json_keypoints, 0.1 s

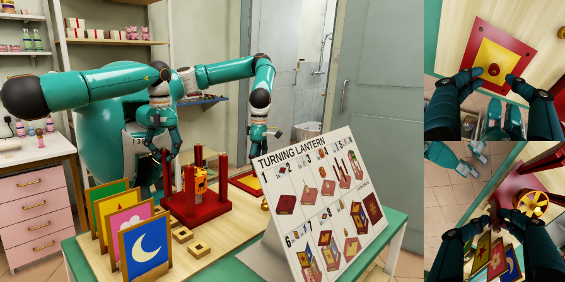R 345 -57 182, 1 1 -100, 73 68 2, 14, tips 0 -16 144, 12 15 146, -12 15 146. L 414 281 92, 0 0 -100, 37 -93 0, 38, tips 0 28 145, 12 -27 147, -12 -27 146. Base. Camera 1000 -416 459, -74 61 -30, 64 77 -1
{"right": {"points": [343.4, -58.0, 301.9, 332.2, -68.3, 181.6, 357.1, -45.1, 182.1], "thumb": [0.0, -16.4, 144.4], "index": [11.5, 14.6, 145.8], "middle": [-11.5, 15.0, 145.8]}, "left": {"points": [413.8, 280.6, 211.9, 424.3, 254.1, 91.8, 402.9, 308.0, 92.1], "thumb": [0.0, 28.1, 145.5], "index": [11.5, -26.7, 146.6], "middle": [-11.5, -27.2, 146.4]}, "base": [0.0, 0.0, 0.000]}

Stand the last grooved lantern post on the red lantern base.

{"right": {"points": [343.5, -58.1, 296.9, 337.5, -63.6, 176.8, 352.1, -50.0, 177.1], "thumb": [0.0, -6.0, 140.6], "index": [11.5, 6.2, 142.9], "middle": [-11.5, 7.2, 142.9]}, "left": {"points": [413.8, 280.7, 211.9, 424.2, 254.2, 91.8, 402.9, 307.9, 92.0], "thumb": [0.0, 28.2, 145.6], "index": [11.5, -26.6, 146.6], "middle": [-11.5, -27.3, 146.3]}, "base": [0.0, -0.1, 0.000]}
